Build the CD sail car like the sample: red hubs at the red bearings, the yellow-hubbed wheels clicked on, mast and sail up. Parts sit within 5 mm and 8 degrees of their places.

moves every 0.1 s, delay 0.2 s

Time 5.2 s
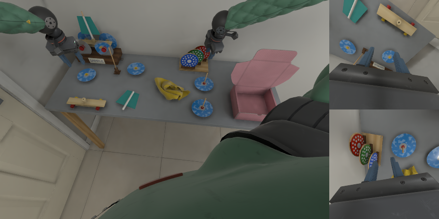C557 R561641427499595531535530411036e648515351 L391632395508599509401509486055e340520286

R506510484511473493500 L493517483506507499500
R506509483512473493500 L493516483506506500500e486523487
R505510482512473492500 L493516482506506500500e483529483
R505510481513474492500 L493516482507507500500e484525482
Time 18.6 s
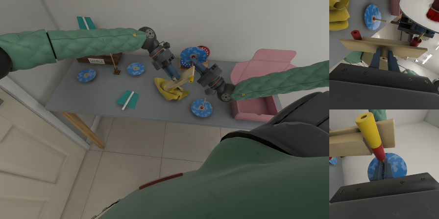C557 R528615387425460553531409474005e668564328 L513632376562564455549423458020e382563325

R499499497
hold
hold
R500498498500500500521
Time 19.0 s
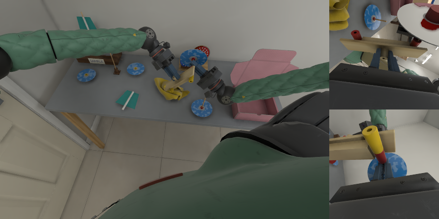C557 R528615385425459552532409474005e668564328 L513632376562564455549423458020e382563325

hold
hold
hold
R501499498
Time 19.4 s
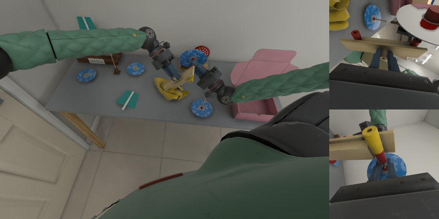C557 R528615385425460553532409475026e668564328 L513632376562564455549423458020e382563325

R505501495
R511504490
R522510482
R531516475499500500500
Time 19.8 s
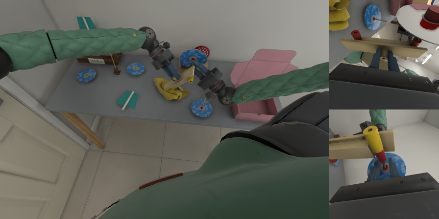C557 R530617384425460553532409475026e668561328 L513632376562564455549423458020e382563325

R533520474494501502500
R529522476488502504500
R523523479480504506500
R518523482474505509500
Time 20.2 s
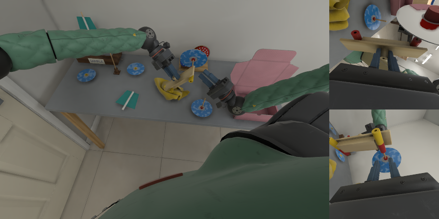C557 R543625375427463557533407482026e668552330 L513632376562564455549423458020e382563325

R514524484472505511500
R513524486472505511500
R512524487472506511500
R511524487473506511510
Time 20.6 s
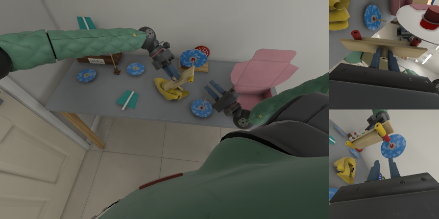C557 R550635368435478573546412515026e668552329 L513632376562564455549423458020e382563325

R510525487472505512500
R510525488473505512500
R509524489473506512500
R508525490473507512500
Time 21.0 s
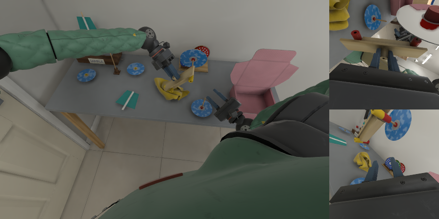C557 R555646364443500582562433542036e668552329 L513632376562564455549423458020e382563325

R507525492473507512500
R506526493473507511500
R505526494473507511500
R503525495474506510500
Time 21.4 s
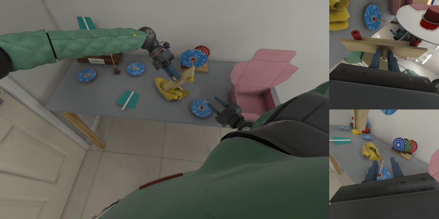C557 R558658361450524583575465555036e668551329 L513632376562564455549423458020e382563325

R502522497476506508500
R501518498480505506500
R500512499486504504500
R500506499492502502500
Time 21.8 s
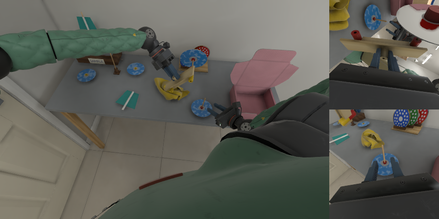C557 R559668360452545576583494556036e667549330 L513632376562564455549423458020e382563325

R499502499
R499500499499500500500
hold
hold
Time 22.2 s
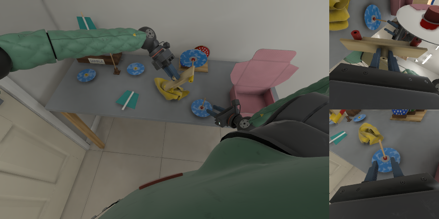C557 R559670360453550573584500554036e667548330 L513632376562564455549423458020e382563325

R500498498
hold
R500499499500500499497
R498501502500500499497
R495503506
R491507511501500500495
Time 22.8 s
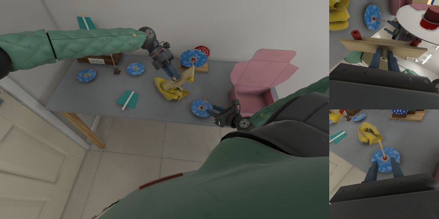C557 R559670360453550573584500554033e667549330 L513632376562564455549423458020e382563325

R489511515500500500490
R488512517500500500500
R487511518
R489509515
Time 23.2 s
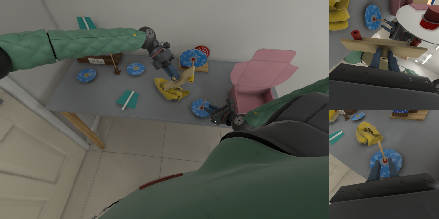C557 R555675366453550573584500554023e668557328 L513632376562564455549423458020e382563325

R492506511
R495504506
R497502503
hold
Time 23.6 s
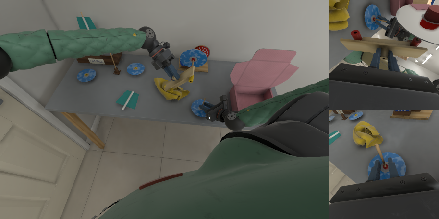C557 R551678372453550573584500554023e669565325 L513632376562564455549423458020e382563325

hold
R500499499500501500478
hold
hold
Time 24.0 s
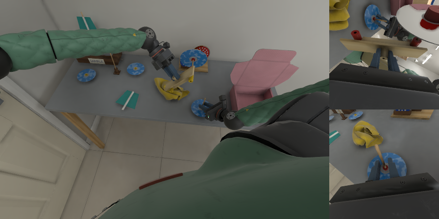C557 R551679373454550573584500554023e669566325 L513632376562564455549423458020e382563325

hold
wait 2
R499495498
R499490499501499500500
R496479503505498499500 L498496500
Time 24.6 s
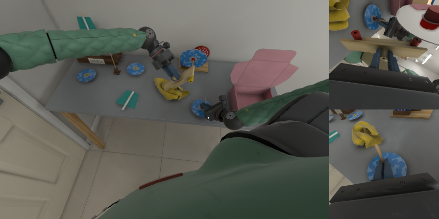C557 R551679373454550573585500553005e669566325 L513632376562564455549423458020e382563325

R491469508510497497500 L495492503500500499500
R484461517518495494500 L490485508499501498500
R478458525525493492500 L485479512498502497500
R475459529528493491500 L483475514498503496500
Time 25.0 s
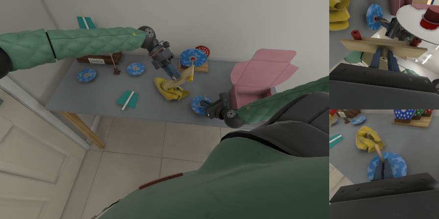C557 R548670375453544576583492556005e668562327 L512630377562564454548423458020e381563325

R474461529529494490500 L483473513497504495500
R473462530529494489500 L484473512496504495500
R473463531528495488500 L485474511496504496500
R473465531528496488500 L486475509496504496500e511500506
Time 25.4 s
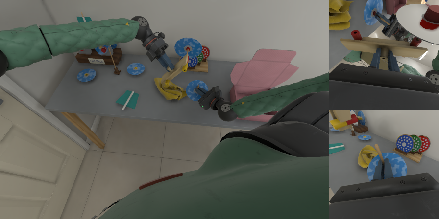C557 R538653387449519584574459554005e668573325 L505620383564558449541419459020e381563324

R471465532528496488500 L487476508495505496500e512499506
R471468532528496488500 L489480506495504496500
R470468534528497487500 L491483504496503496500
R469469534528498487500 L494488502498502498500
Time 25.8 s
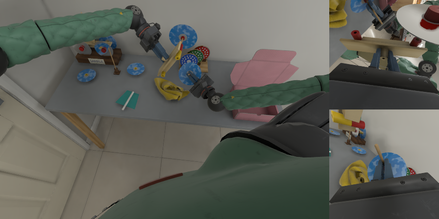C557 R526639401445494584561429535005e664587326 L500610388563551442534414462020e382561325

R468471533527498488500 L496493500499501499500
R466474530527498488500
R467477525526499489500
R472483516521500492500
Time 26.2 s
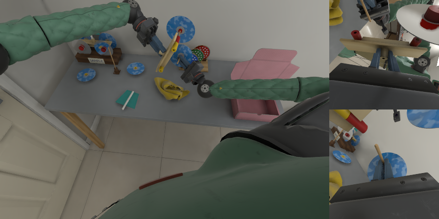C557 R513627416440472575545411503005e655602329 L497606389563547439531412464020e383561325

R480489506514500495500
R488494497507499497500
R495497493
R499497494
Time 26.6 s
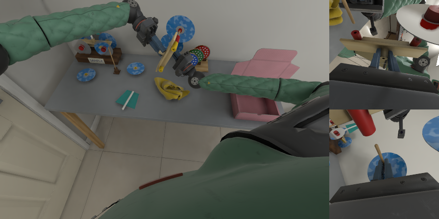C557 R503621422436460565536409479005e648611332 L498606389563547439531412464020e383561324

hold
hold
hold
L499498498
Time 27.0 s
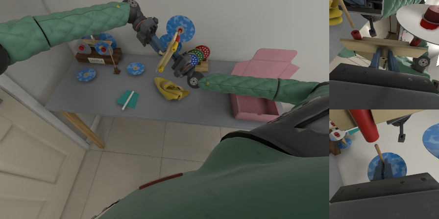C557 R502621421435460565536409479005e648611332 L498606389563547439531412464020e383561325

hold
hold
R499498496
R498499495
R498500494
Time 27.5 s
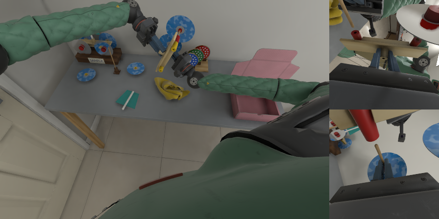C557 R502621421435460565536409479005e648611332 L498606389563547439531412464020e383561325

R497500493
R497500491
R497499490
R497499491
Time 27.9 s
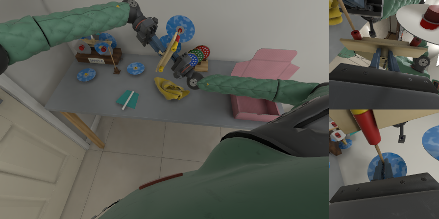C557 R501622419435460565536409479005e648612332 L498606389563547439531412464020e383561325

R498499492
hold
hold
hold
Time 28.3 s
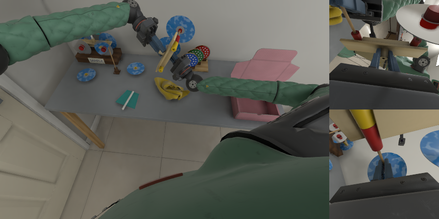C557 R501622416435460565536409479005e648612331 L498606389563547439531412464020e383561325

R498499494
R496499488
R495500482
R494501479
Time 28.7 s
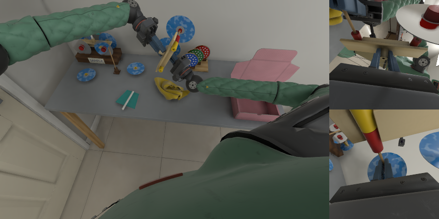C557 R500622414435460565536409479005e648613330 L498606389563547439531412464020e383561325

R494501480
R496500485
R498499492
R499499496
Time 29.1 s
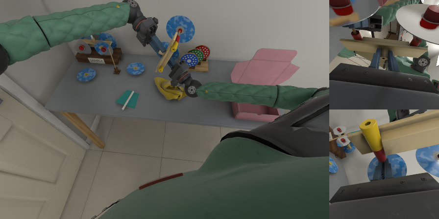C557 R498623407435460565536409479005e649614329 L498606389563547439531412464020e383561325

hold
hold
hold
R499498498500500500521
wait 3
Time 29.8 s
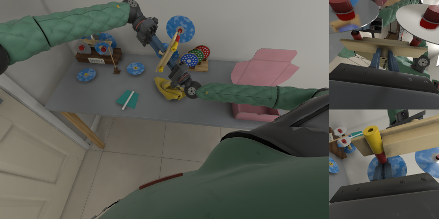C557 R498623406435460565536409479005e649615328 L498606389563547439531412464020e383561325

hold
hold
R502499496
R505502493
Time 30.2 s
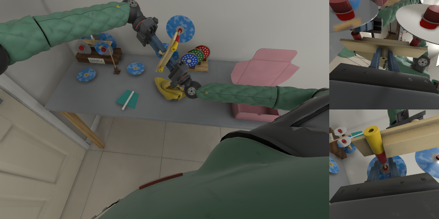C557 R498623406435460565536409479026e648615328 L498606389563547439531412464020e383561325

R513507484
R524514474
R529516470 L493504504504499498500
R524513475499499500500 L482515515511497495500
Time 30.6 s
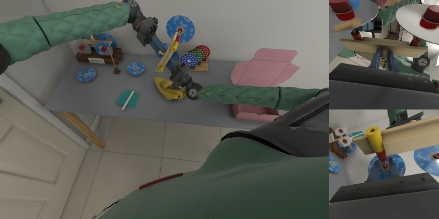C557 R502626402435460565536409479026e653610325 L498606389563547439531412464020e383561325

R516509484496497501500 L470528526518494492500
R508505495492493501500 L463536532524492490500
R502502503487491501500 L462539534527491491500e479528482
R499499508484490501500 L465539533529490493500e480526482
